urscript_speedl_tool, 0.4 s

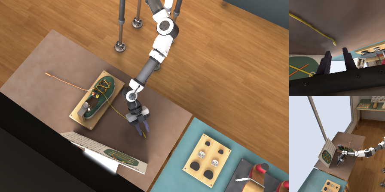R 123 1659 426, 35 68 -64, 88 0 48, 30. Base. Camera 1699, 7 93 35, 100 -8 0

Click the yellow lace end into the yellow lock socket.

speedl(in_tool([0.006, 0.000, 0.006, 0.00, 0.00, 0.00]), a=5)
rq_move(217)
set_base([0.000, 0.000, 0.000])
